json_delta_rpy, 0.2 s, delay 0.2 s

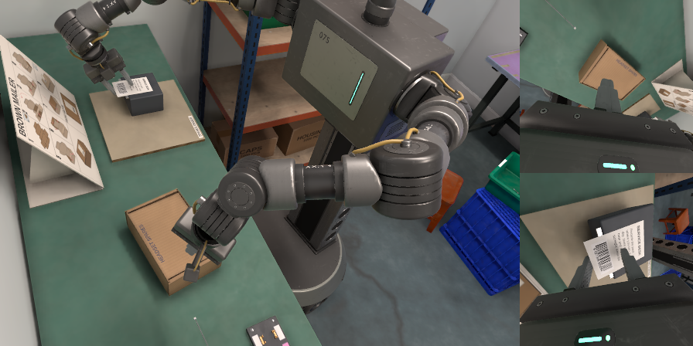R 483 -524 97, -43 8 -90, -88 17 44, 50. L 630 157 220, 5 -31 -95, 42 -86 30, 0. Camera 859 498 973, -48 -44 -76, -79 59 16

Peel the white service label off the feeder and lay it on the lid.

{"right": {"position": {"x": -2.9, "y": 0.7, "z": 8.3}}, "left": {"position": {"x": -0.1, "y": 0.1, "z": 0.0}}}
